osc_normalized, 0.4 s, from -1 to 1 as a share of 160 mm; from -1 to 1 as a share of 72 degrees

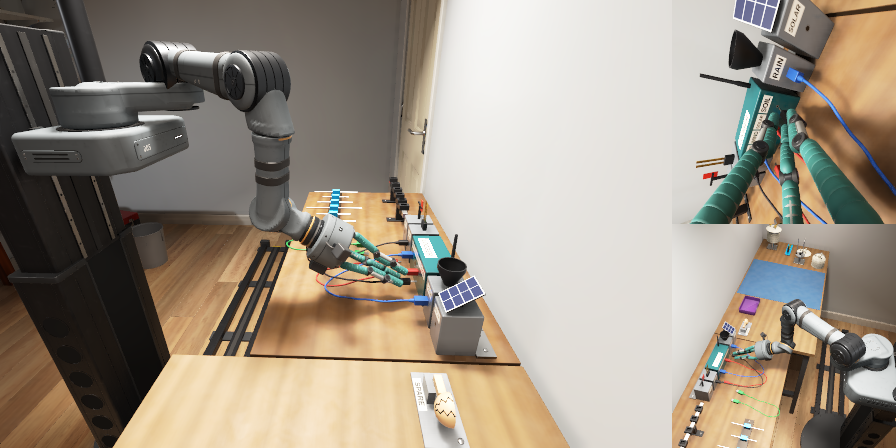R 682 -83 62, 86 3 -50, -20 -89 -40, 15. Base. Camera 577 -666 457, -4 90 -42, 100 5 -1

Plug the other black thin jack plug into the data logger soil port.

[0.048, -0.001, -0.001, 0.000, 0.000, 0.000, 1.00, 0.000, 0.000, 0.000]
